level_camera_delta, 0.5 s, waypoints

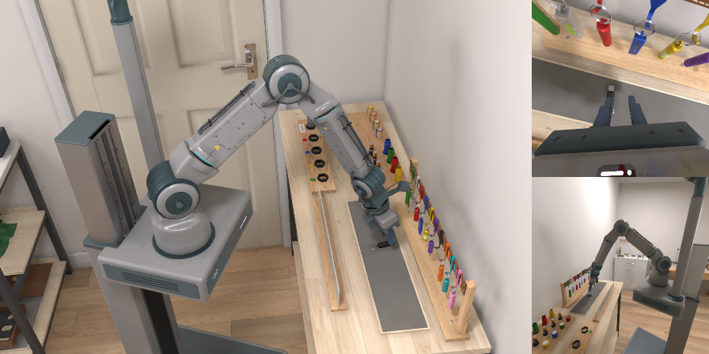R 257 1153 1157, 29 96 6, 40 -7 -91, 29. Base. Camera 1218, -5 62 78, 100 7 0

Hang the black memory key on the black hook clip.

R495504519506527511500
